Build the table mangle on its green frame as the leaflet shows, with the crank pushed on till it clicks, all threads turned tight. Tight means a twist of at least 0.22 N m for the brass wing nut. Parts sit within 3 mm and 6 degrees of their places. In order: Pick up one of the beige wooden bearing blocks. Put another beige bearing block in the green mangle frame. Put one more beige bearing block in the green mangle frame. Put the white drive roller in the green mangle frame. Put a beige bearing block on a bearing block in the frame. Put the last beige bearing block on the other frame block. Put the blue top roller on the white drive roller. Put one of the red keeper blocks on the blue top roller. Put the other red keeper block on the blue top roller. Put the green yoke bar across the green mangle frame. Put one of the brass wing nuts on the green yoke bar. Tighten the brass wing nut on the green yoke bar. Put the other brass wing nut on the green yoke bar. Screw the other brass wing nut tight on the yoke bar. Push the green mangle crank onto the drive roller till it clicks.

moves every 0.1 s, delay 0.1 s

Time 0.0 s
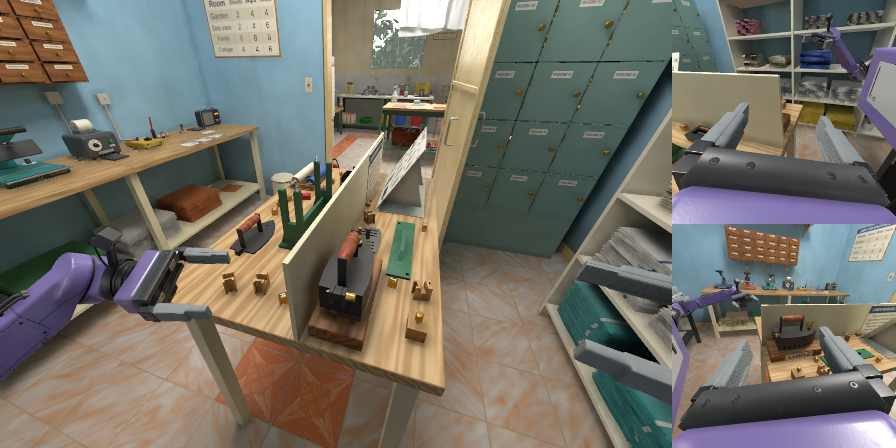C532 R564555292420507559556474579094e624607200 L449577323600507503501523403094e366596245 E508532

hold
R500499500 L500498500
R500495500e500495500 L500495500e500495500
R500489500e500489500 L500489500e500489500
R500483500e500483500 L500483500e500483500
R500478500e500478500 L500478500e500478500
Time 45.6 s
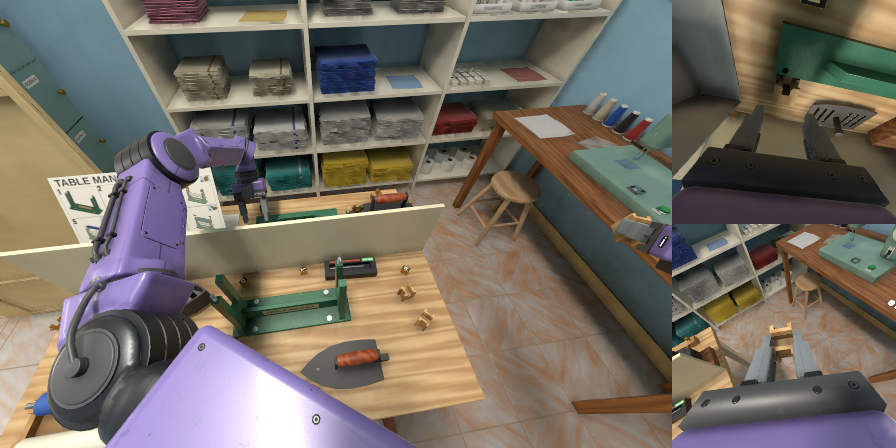C551 R638592317527557577594500467027e591511213 L433659375508587451599500515055e426567330 E526552

L500501499
hold
hold
hold
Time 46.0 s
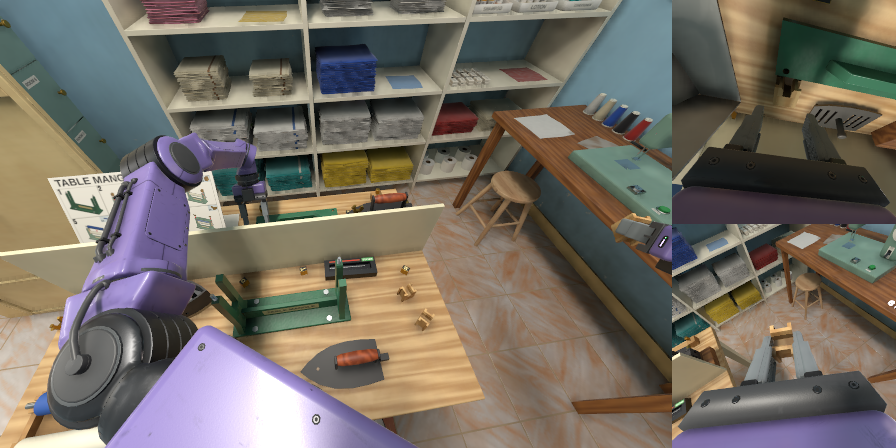C551 R638592317527557578594500467027e591511214 L433659375508587451599500515055e426567330 E526552

L500509498
L501519495
L501527493
L501529492
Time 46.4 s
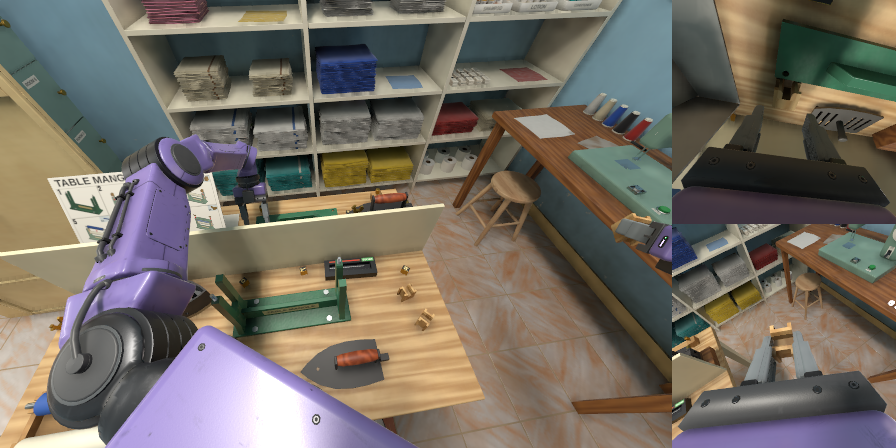C551 R638592317527557577594500467027e591511214 L434663374507587451599500515055e426570330 E526552

L501526494
L501522495
L501513497
hold
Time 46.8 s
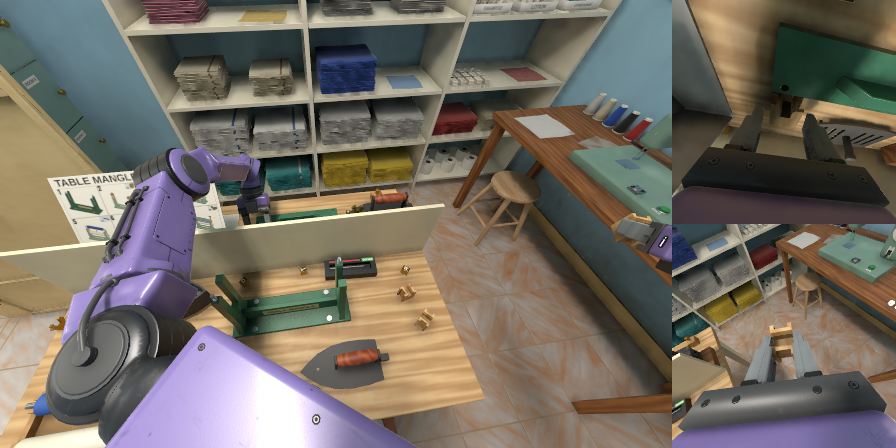C551 R638592317527557577594500467027e591511214 L434672371507587451599500515055e427575331 E526552

hold
hold
hold
L499500500500499500460
L500500500500499500460
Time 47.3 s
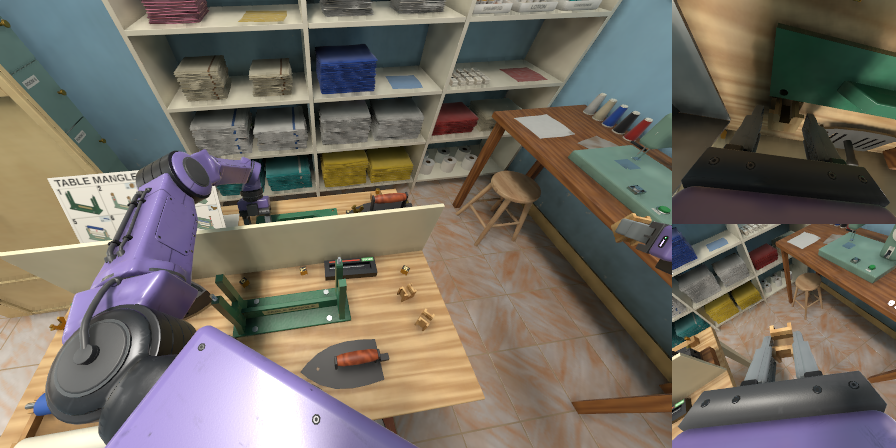C551 R638592317527557577594500467027e591511214 L434672371508587451599500515048e427575331 E526552

L500500500500500500460
L500500499500500500490
L500500499500500500490
L500500500500500500490
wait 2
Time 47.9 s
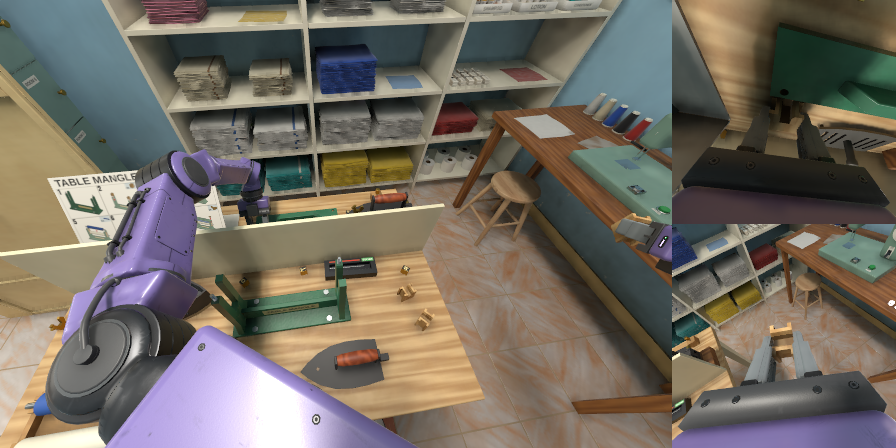C551 R638592317527557577594500467027e591511214 L434672371508587451599500516039e427575331 E526552

hold
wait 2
L500486499
L501471499e494474498
L508455497e493460496
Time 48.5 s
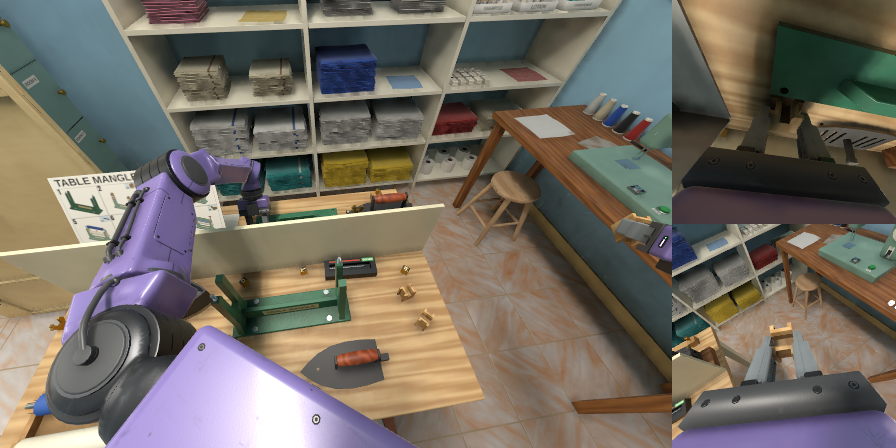C551 R638592317527557577594500467027e591511213 L434669371508587451599500516039e425572330 E526552

L517446493
L526442489499500500500
L531440487
L533441486
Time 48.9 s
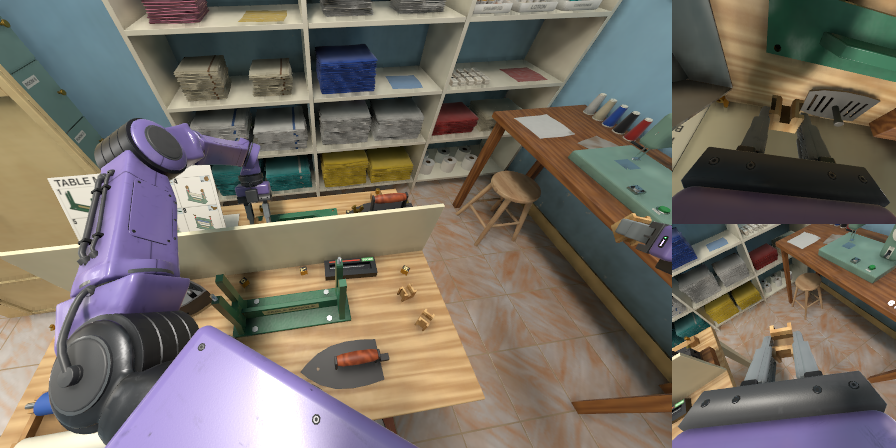C551 R638592317527557578594500467027e591511214 L443647368508587451599500516039e423555327 E526552

L533441486
L534441486
L534440486e506463484
L534441486
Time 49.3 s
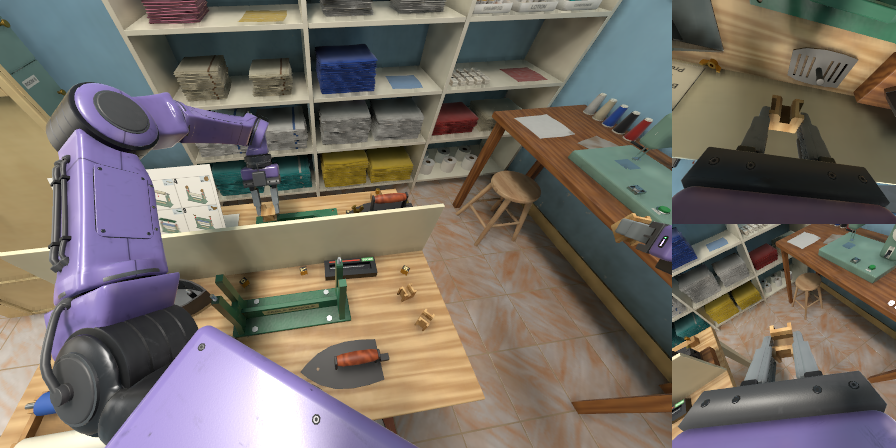C551 R638592317527557577594500467027e591511214 L453630364508587451599500516039e422542321 E526552

L533443487
L528453489
L521464492
L511479495
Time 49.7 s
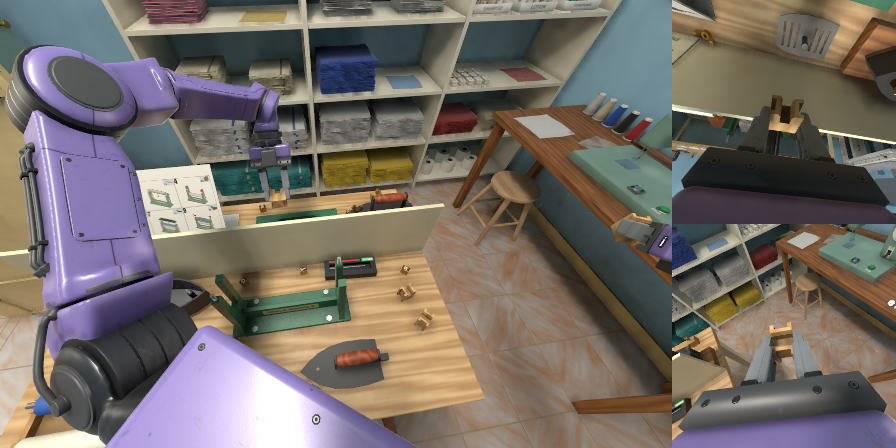C551 R638592317527557578594500467027e591511214 L462613360508587451599500516039e425533317 E526552

hold
hold
L500500500
hold
B500500501
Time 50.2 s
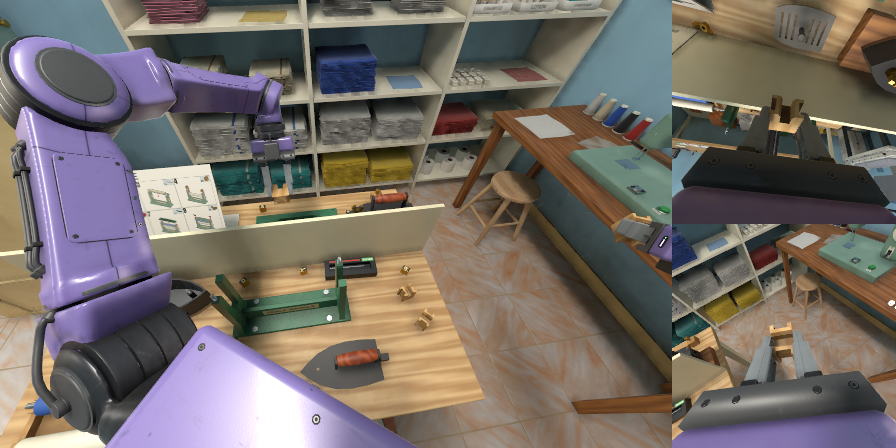C551 R638592317527557577594500467027e591511214 L464610359508587450599500516039e425532316 E526552

B496500507
B489500519
R498499500 B481499534
L496499497 B474499547
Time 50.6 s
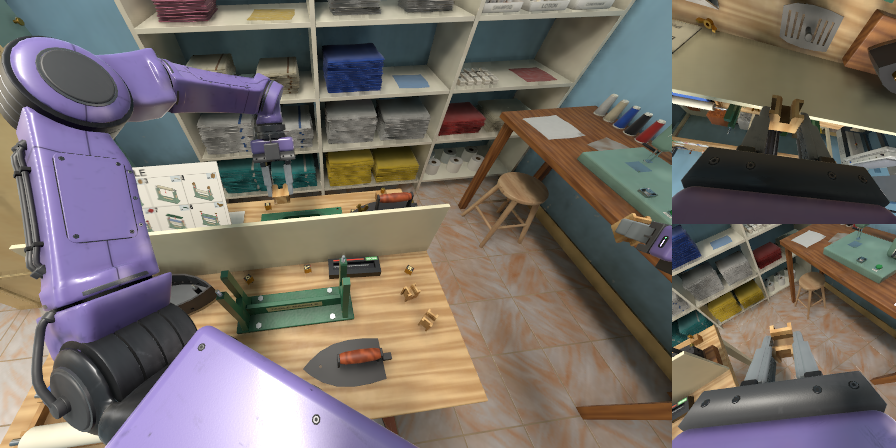C552 R637593317527557577594500467027e590511213 L463611359507586450599501516039e424532315 E526552

R495496498 B467498557
B462498565
R499499499 L499499498 B458497572
L500498498 B456497575
